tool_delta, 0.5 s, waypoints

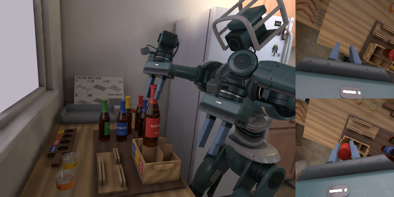R 26 142 659, -21 94 -28, -77 2 64, 30. L 159 207 417, -31 94 -14, -46 -1 89, 30. Base. Camera 1291, 1 23 97, 100 -6 0

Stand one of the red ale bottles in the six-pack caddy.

R469495573500499499472 L500501500 B500500500
